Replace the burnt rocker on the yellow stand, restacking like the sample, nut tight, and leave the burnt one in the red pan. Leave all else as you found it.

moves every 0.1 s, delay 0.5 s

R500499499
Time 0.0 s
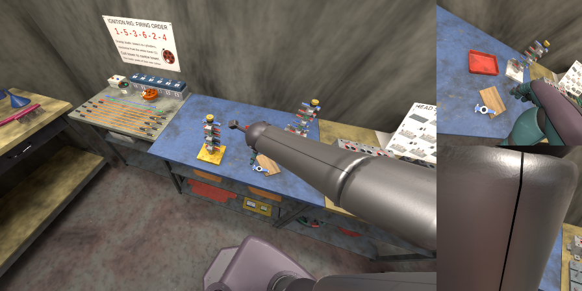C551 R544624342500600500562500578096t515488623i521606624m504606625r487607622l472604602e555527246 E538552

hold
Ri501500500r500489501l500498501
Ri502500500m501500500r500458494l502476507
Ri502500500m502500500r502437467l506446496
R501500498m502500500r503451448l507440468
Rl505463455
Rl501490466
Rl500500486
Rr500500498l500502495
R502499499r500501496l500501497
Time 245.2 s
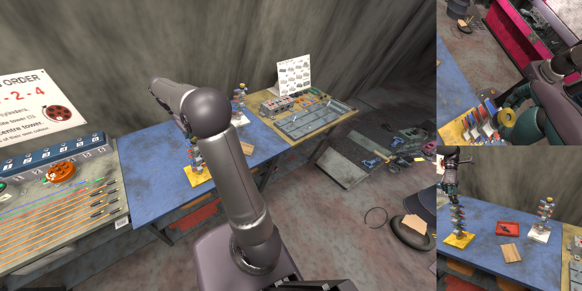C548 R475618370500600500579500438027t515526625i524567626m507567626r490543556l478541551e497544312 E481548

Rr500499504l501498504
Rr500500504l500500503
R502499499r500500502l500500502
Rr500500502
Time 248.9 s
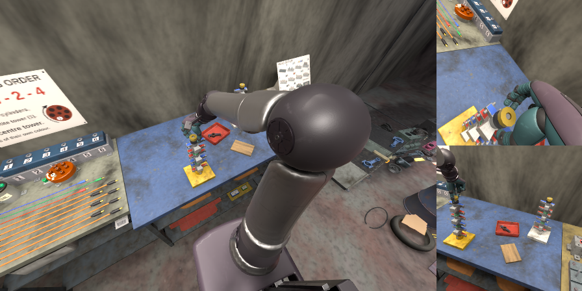C548 R475618370501600500412501547042t515518624i524575626m507575625r490540566l479539559e531528287 E481548

R502501499500427500500
R502501499500426499500
R501501499500427499500
R501500499500429499500
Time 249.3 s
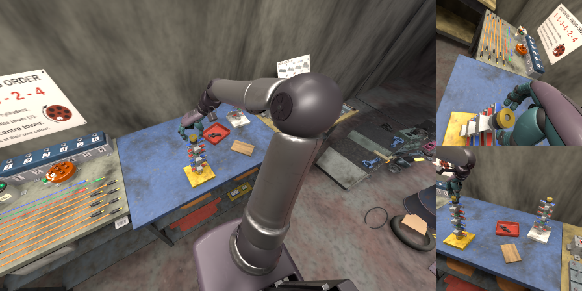C548 R475617370500600500404500472042t515518624i524575626m507575625r490540566l479539559e537535307 E481548

R500500499500433498500t500504500i500496500m500496500
R501500499500448498500t500505500i500495500m500495500
R500500499500466498500t500505500i500494500m500495500
R501500499500482499500t500504500i500494500m500495500
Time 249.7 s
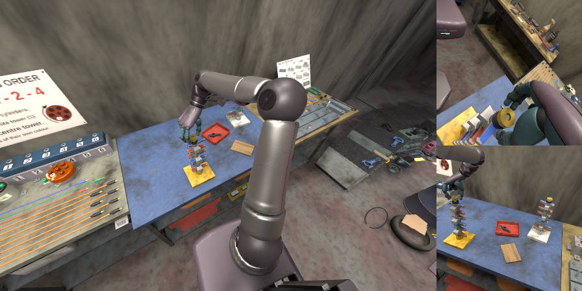C548 R475618370499600501455500411042t515518624i524575626m507575625r490540566l479539559e534546326 E481548

Rt500504500i500494500m500495500
Rt500499500i500494500m500495500
R501499499500501499500t500501500i500499500m500499500
R501500500500518499500t500509498i499497499m500497498
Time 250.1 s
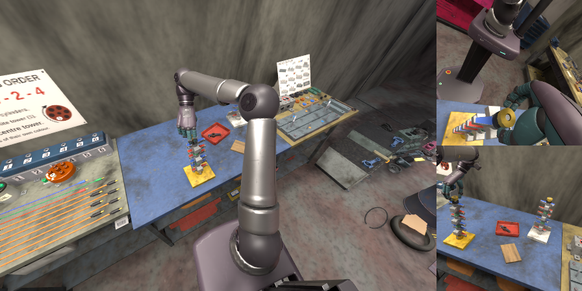C548 R475618370499600500516500401033t515523624i524570626m507570625r490540566l479539559e527553333 E481548

R501500500500541500500t501518496i499493498m499493497r500500497l500500497
R501500500501560500500t502523494i498489497m499490496
R501499499501570500500t502521494m499489496r500500497
R501499499500572500500t502521494i498488497m500488496r500500497l501501498
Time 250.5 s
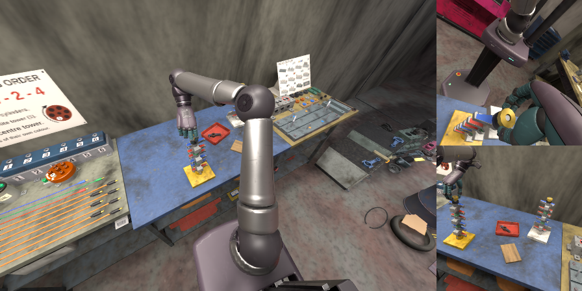C548 R475618369500600499522499403029t515523625i524566626m507567626r490540566l479539559e525553333 E481548

R500499499500573501500l501501498
R500499500500573501500i499488496r500500497l501501498
R501499500500574501500r500500497l500500498
R501499500500574501500
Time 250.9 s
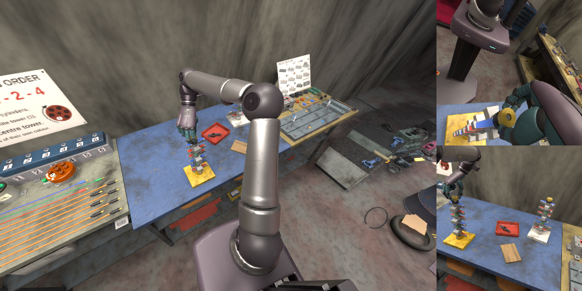C548 R475618370500600500470500405025t515526624i524566626m506567625r490540563l479539557e532549329 E481548

R501499500501574500500i498490497r500501498l500500498
R501500500501572500500
R502500500501571500500
R502499500501563501500t502522493r500501499l500501499
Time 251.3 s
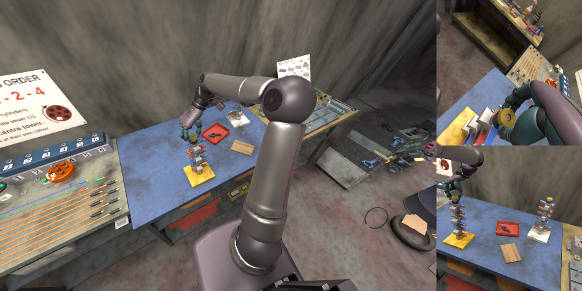C548 R475618369500600500410500456025t515526624i525564625m507566625r490540559l479541554e538538312 E481548

R502499500501553500500
R502500500501544500500
R502500500501539500500i498489497r499501499e489498478
R502499500501537500500
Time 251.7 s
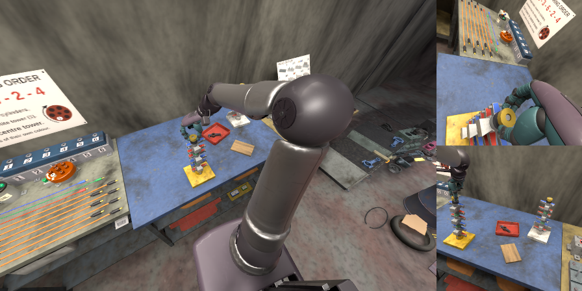C548 R475618370501600499406501535025t515526624i524565625m507566625r490541557l479541552e533529291 E481548

R502499499500536500500
R502499500500536500500
R502499500500536500500
R502500500500539500500
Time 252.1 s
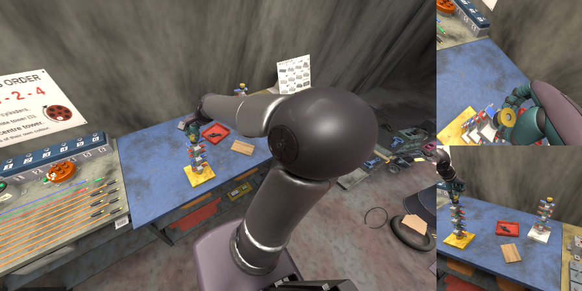C548 R475618370500600500435501576025t516526624i525565626m507567625r490542557l478541551e529527281 E481548

R502499500501544500500
R502499500501549500500
R502499500501557500500
R502499500501564500500e467508535
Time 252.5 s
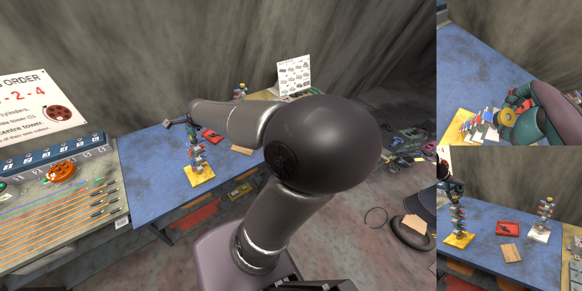C548 R475618370500600499469501595025t516527624i525565626m507567625r490542556l478542551e527527276 E481548

R502499500500570500500
R502499500500573499500
R502499499500573499500
R502499499500573499500
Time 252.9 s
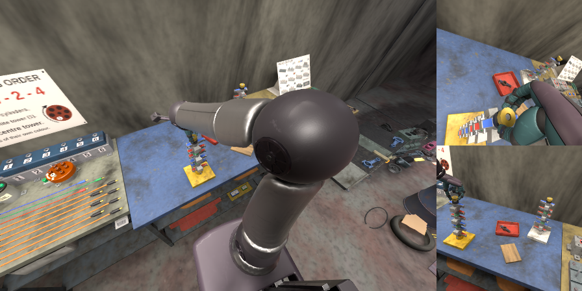C548 R475618370500600499525501597025t516526624i525565626m507567625r490542556l478542551e523527282 E481548

R502499499500573500500
R502499499500574500500
R502499499499571500500
R501499499499567501500t501519495i498491497m499491497
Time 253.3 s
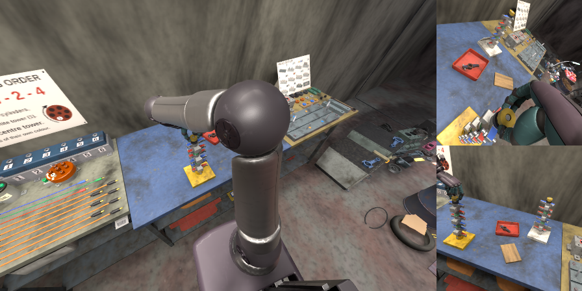C548 R475618370500600500580500559025t516526624i524565626m507566625r490542556l478542551e513530291 E481548

R501499499499552501500t500508498i499496499m500496499
R501499499499535501500t500499500i500501500m500501500
Rt500497500i500503500m500503500
R501499499500507501500t500496500i500504500m500504500
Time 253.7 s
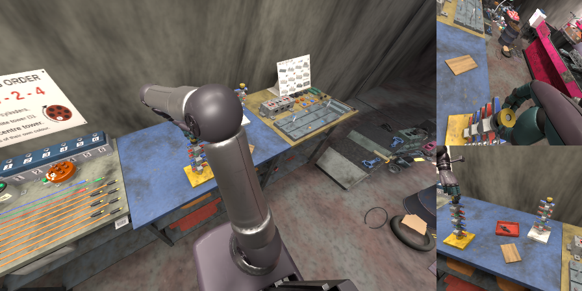C548 R475618370501600501596499473025t515526624i524564626m507566625r490542556l478542551e499540307 E481548

Rt500492500i500510500m500508500r500500503l500499501
Rt500495500m500506500r500499504l501498505
Rt500498500i499505500r500497504l500499504
R502500500500500500500i499500500r500499505l500499503
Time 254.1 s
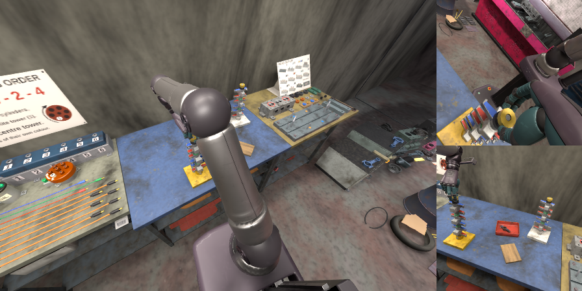C548 R475618370501600500574499433028t515524624i524566626m507568626r490542556l478542551e497544313 E481548

R501500499500492500500r500500504l500500502
R501500499500471500500r500501503e504493490
R501499499500449500500r500500502l501500502
R501499499500434500500r500500502
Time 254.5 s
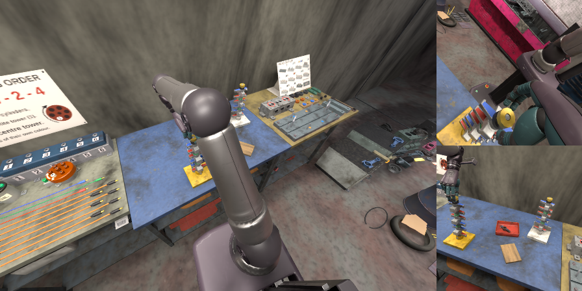C548 R475618370500600500572500430043t515518624i524576626m507575626r490541560l478540554e497545314 E481548

R501498499500429500500l500500502
R501499499500427500500
R501499499501426500500l500500501
R502499499501426500500
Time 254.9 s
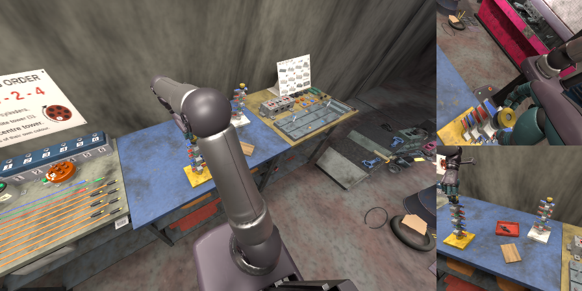C548 R475618370500600500586500449042t515518624i524575626m507575626r490541564l478540557e498543311 E481548

R502499499501426500500
R501499498501427500500
R501499498501429500500
R501499498501435500500
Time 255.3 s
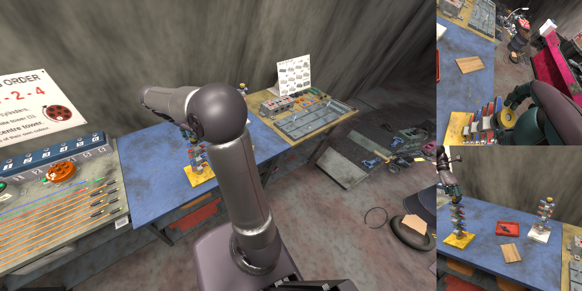C548 R475618370500600499599501516042t515518624i524575626m507575626r490541566l478540559e502537303 E481548

R502499498501441500500
R502499499501448501500
R502499500501455501500
R502498501501460501500
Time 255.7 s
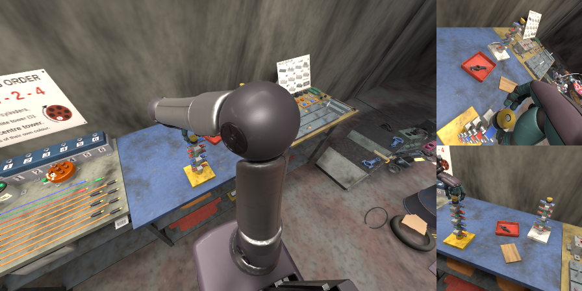C548 R475618370500600499547501588042t515518624i524575626m507575626r490541566l478539559e518528285 E481548

R502498501501463501500
R502498501501464500500
R502499501501464500500e508500509
R501499500501463500500
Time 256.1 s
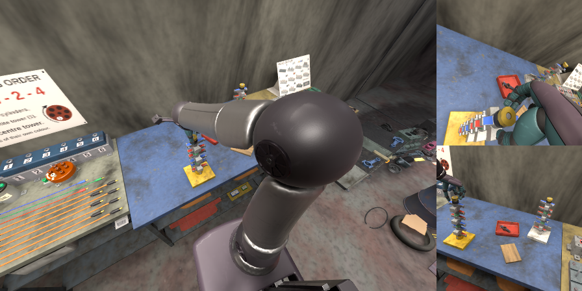C548 R475618370501600499487501599042t515518624i524575626m507575626r490541566l478539559e525527277 E481548

R501499500500462501500
R501499500500456501500
R500498500500449501500
R500499500500441501500
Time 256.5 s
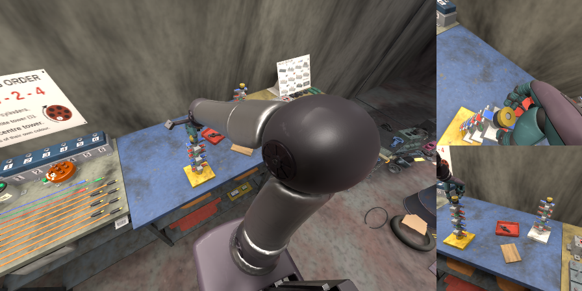C548 R475618370501600500450501586042t515518624i524575626m507575626r490541566l478539559e527527277 E481548

R500499500500434502500e521516559
R501499500500430502500
R502499500500427501500
R503499500500427501500
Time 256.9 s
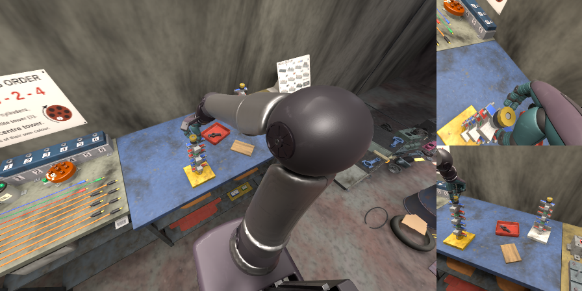C548 R475618370501600499417501555042t515518624i524575626m507575626r490541566l478539559e530527284 E481548

R502500499500426500500
R502501499500427500500
R501501499500426499500
R501501499500427499500
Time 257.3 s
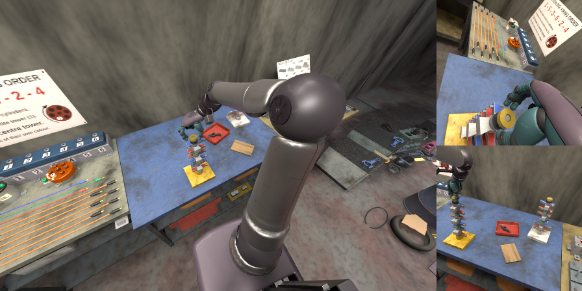C548 R474618370500600500401500484042t515518624i524575626m507575626r490541566l478539559e536533304 E481548

R501501499500430498500
R501500499500438498500t500505500i500494500m500494500
R500500499500455498500
R500499499500473499500t500505500i500493500m500494500
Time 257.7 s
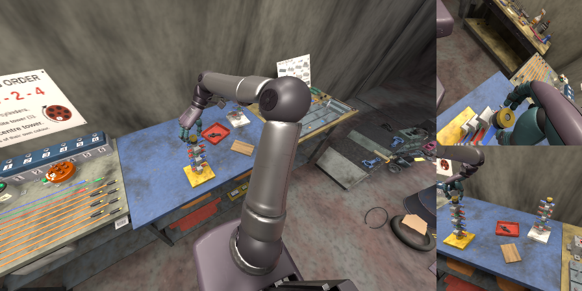C548 R475618370499600500444499417042t515518624i524575626m507575626r490541566l478539559e535544323 E481548

R501500500500487499500t500504500i500493500m500494500
Rt500499500i500493500m500494500
R501500499t500501499i500497499m500498499
R501500500501506500500t501510498i499495498m500496498r500500499l501500499
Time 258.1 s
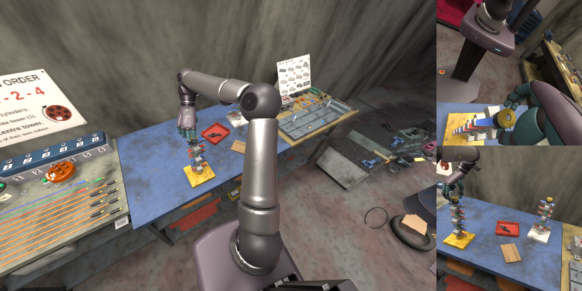C548 R475618369499600499511499401034t515522624i524570626m507571626r490541566l478539559e527552332 E481548

R501500500501526500500t502519496i499492497m499493497r500500497l501500497
R501499500501546500500t502523494i498489497m499490496
R501499499500561500500t502521494i498488497r500500497l501500497
R501499499500567500500i498487496m500488496r500500497
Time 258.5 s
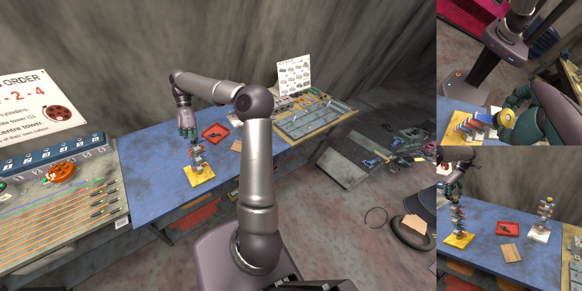C548 R475618370500600499523499403029t515522624i524566626m507567626r490541566l478539559e525553333 E481548

R501499499500569500500l500500498
R501499500500569500500r500500497l500500498
R501499500500569501500
R501499500500569501500r500501497l500501498
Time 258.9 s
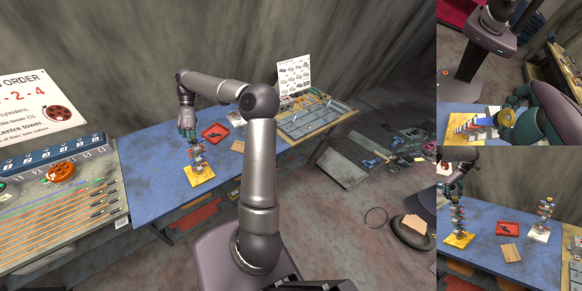C548 R475618370500600500484500401026t515526624i524566626m506567625r490541563l479540556e530550330 E481548

R501499500501569501500
R501499500501569500500
R501499500501569500500t501521494m499489496r500501498l500501499
R502499500501567500500
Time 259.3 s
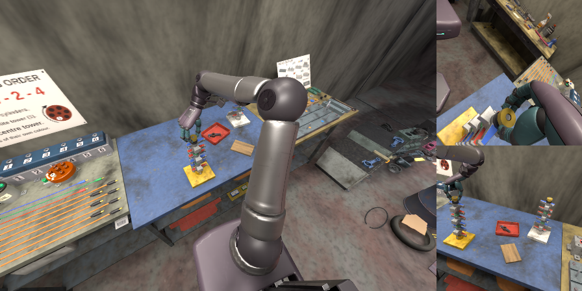C548 R475618370501600500426500432025t515526624i524565625m507566625r490540560l479540554e536543321 E481548

R502499500501561501500
R502500500501554500500
R502500500501548500500
R502499500501542500500
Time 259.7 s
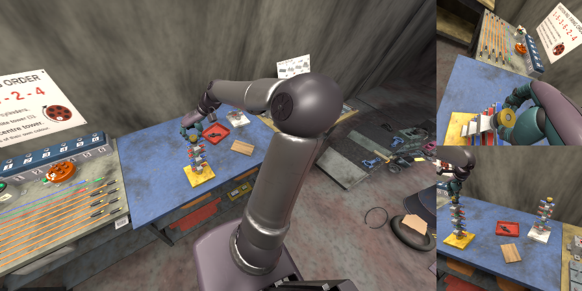C548 R475618370500600499401501512025t515525624i524565625m506566625r490541557l478541552e535531297 E481548

R502499500501538500500e490498482
R502499500500535500500
R502500499500535500500
R502500499500537500500
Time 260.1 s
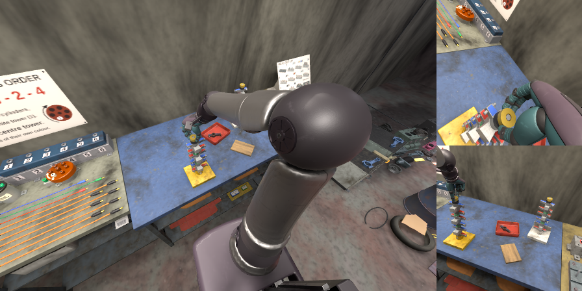C548 R475618370501600500428501569025t515525624i524565625m506566625r490542556l478541551e529527281 E481548

R503500499500538500500
R503499500501539499500
R503499500500546499500
R503499500500556499500
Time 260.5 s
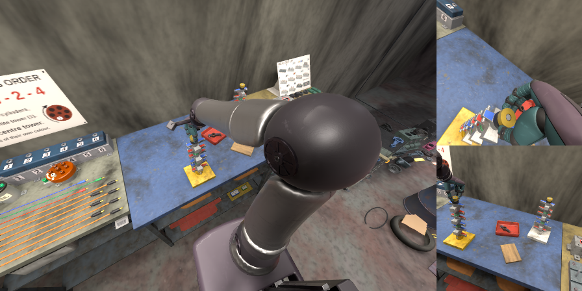C548 R475618370500600499461500592025t515525624i524565625m506566626r490542556l478541551e527527276 E481548

R503499500500564499500
R502499500500568498500
R502499499500569498500
R502499499500569499500
